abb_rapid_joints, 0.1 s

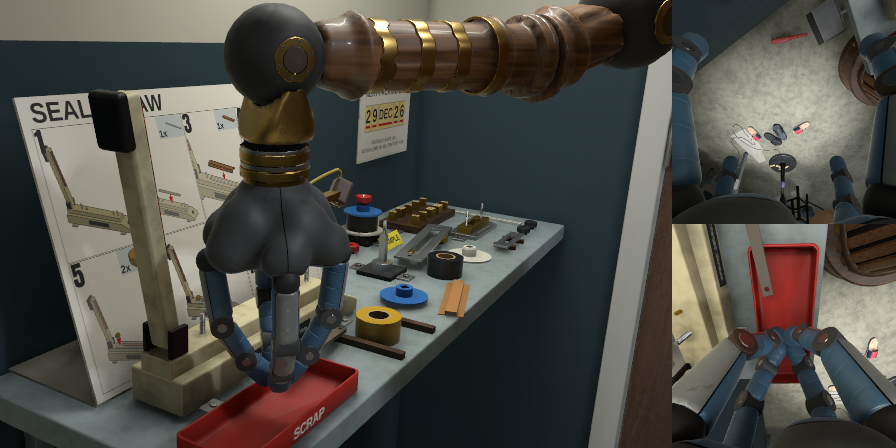R joints -32 15 -16 75 2 -91 -74, 491 131 60, -1 -5 -100, -51 86 -4, 4, tips 0 -11 181, 11 0 180, 1 13 180, -10 1 178. L joints -31 51 80 91 -50 -98 37, 679 410 284, 0 0 -100, 0 -100 0, 195, tips 0 110 179, 110 0 179, 0 -110 179, -110 0 179. Torso joints 698. Base. Camera 270 694 365, 28 -92 -26, -95 -30 5
T_ROB_R: MoveAbsJ [-31.5,14.6,-15.7,75.0,1.9,-91.4,-74.2], vmax, fine, tool0;
T_ROB_R: g_MoveTo 3.6;
T_ROB_R: Set_thumb [0.0,-10.7,180.7];
T_ROB_R: Set_index [11.4,0.0,179.7];
T_ROB_R: Set_middle [1.2,12.5,180.2];
T_ROB_R: Set_ring [-9.6,1.2,178.3];
T_ROB_L: MoveAbsJ [-30.8,50.6,80.0,90.7,-50.2,-98.1,36.6], vmax, fine, tool0;
T_ROB_L: g_MoveTo 195.4;
T_ROB_L: Set_thumb [0.0,109.7,178.9];
T_ROB_L: Set_index [109.8,0.0,178.8];
T_ROB_L: Set_middle [0.0,-109.8,178.8];
T_ROB_L: Set_ring [-109.8,0.0,178.8];
Set_torso [697.5];
Set_base [0.0,0.0,0.0];

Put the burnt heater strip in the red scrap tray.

T_ROB_R: MoveAbsJ [-30.6,13.5,-15.7,76.5,1.8,-91.1,-76.3], vmax, fine, tool0;
T_ROB_R: g_MoveTo 0.0;
T_ROB_R: Set_thumb [0.0,-7.2,177.2];
T_ROB_R: Set_index [7.9,1.0,176.7];
T_ROB_R: Set_middle [1.1,8.1,176.8];
T_ROB_R: Set_ring [-7.9,1.7,176.6];
T_ROB_L: MoveAbsJ [-30.8,50.6,80.0,90.8,-50.2,-98.2,36.6], vmax, fine, tool0;
